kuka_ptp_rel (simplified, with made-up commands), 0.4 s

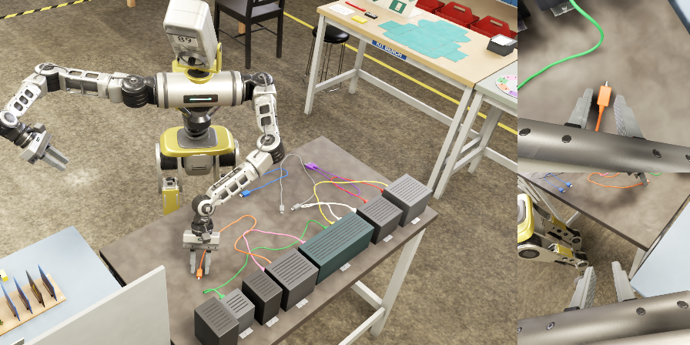R joints 78 108 -77 94 139 -94 -93, 277 -456 229, 12 69 -71, 99 -17 0, 26. L joints 82 0 -109 62 62 -53 66, 586 -47 18, 49 -10 -87, -19 -98 0, 33. Torso joints 446. Base. Camera 1581 -135 1289, -74 18 -65, 18 98 8

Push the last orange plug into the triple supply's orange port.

L: PTP_REL {A1 -0.15, A2 -0.09, A3 0.05, A4 -0.40, A5 0.02, A6 0.12, A7 -0.28}
L: GRIP(0.0)
